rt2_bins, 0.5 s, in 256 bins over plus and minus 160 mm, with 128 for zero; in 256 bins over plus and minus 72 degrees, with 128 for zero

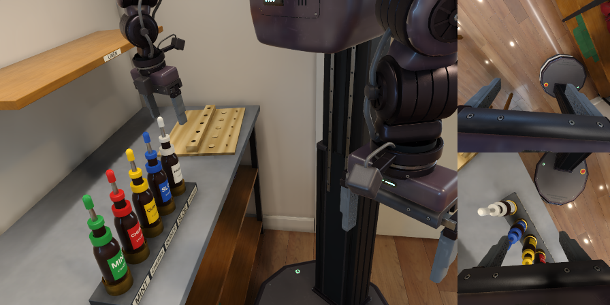R 344 -197 321, -13 -3 -99, -25 97 0, 85. L 336 366 296, 0 0 -100, 0 -100 0, 110. Base. Camera 670 523 637, -49 -72 -49, -79 61 -11

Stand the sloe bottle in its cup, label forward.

0 112 147 125 128 128 128 0 129 128 128 128 128 128 0 128 128 128
